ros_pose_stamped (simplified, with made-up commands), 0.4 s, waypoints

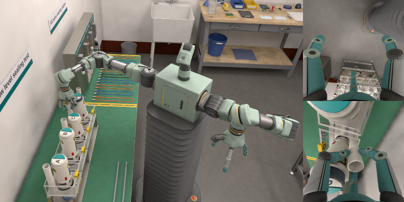R 345 -610 300, -4 -2 -100, 34 -94 0, 25, tips 0 -17 143, 19 12 145, -18 12 144. L 303 402 526, 0 0 -100, -26 -97 0, 142, tips 0 82 147, 71 -41 147, -71 -41 147. Base. Camera 1158 539 1447, -65 -42 -63, -57 82 5
right_pose: {position: {x: 0.3453, y: -0.6102, z: 0.3004}, orientation: {x: 0.985, y: 0.172, z: -0.024, w: 0.007}}
right_gripper: {position: 0.0248}
right_thumb: {thumb_x: 0.0000, thumb_y: -0.0172, thumb_z: 0.1429}
right_index: {index_x: 0.0190, index_y: 0.0119, index_z: 0.1445}
right_middle: {middle_x: -0.0178, middle_y: 0.0122, middle_z: 0.1436}
left_pose: {position: {x: 0.3031, y: 0.4019, z: 0.5256}, orientation: {x: 0.991, y: -0.132, z: 0.002, w: 0.000}}
left_gripper: {position: 0.1421}
left_thumb: {thumb_x: 0.0000, thumb_y: 0.0820, thumb_z: 0.1466}
left_index: {index_x: 0.0711, index_y: -0.0410, index_z: 0.1465}
left_middle: {middle_x: -0.0711, middle_y: -0.0410, middle_z: 0.1465}
base: {forward: 0.0000, left: 0.0000, turn_left: 0.000}

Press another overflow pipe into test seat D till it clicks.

right_pose: {position: {x: 0.3311, y: -0.6094, z: 0.3064}, orientation: {x: 0.985, y: 0.172, z: -0.001, w: 0.012}}
right_gripper: {position: 0.0388}
right_thumb: {thumb_x: 0.0000, thumb_y: 0.0203, thumb_z: 0.1132}
right_index: {index_x: -0.0274, index_y: -0.0160, index_z: 0.0946}
right_middle: {middle_x: 0.0270, middle_y: -0.0162, middle_z: 0.0952}
left_pose: {position: {x: 0.3037, y: 0.3998, z: 0.5262}, orientation: {x: 0.991, y: -0.131, z: 0.002, w: 0.000}}
base: {forward: -0.0002, left: 0.0000, turn_left: 0.000}
